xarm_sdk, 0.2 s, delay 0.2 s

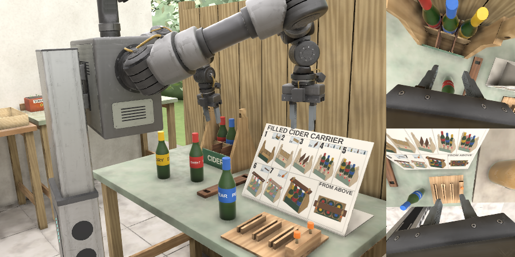R 499 -351 340, 0 -1 -100, 41 -91 1, 42. L 549 249 249, 20 4 -98, 21 -98 0, 58. Camera -253 -1112 592, 44 86 -23, 88 -47 -5
right.set_servo_cartesian([499.5, -350.5, 339.6, 179.5, 0.1, 24.1])
right.set_gripper_position(326)
left.set_servo_cartesian([549.2, 249.2, 249.0, -180.0, -11.6, 11.9])
left.set_gripper_position(449)

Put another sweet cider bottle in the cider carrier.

right.set_servo_cartesian([499.5, -350.2, 339.7, 179.5, 0.0, 24.0])
left.set_servo_cartesian([452.8, 208.8, 246.7, -179.9, -1.9, 14.0])
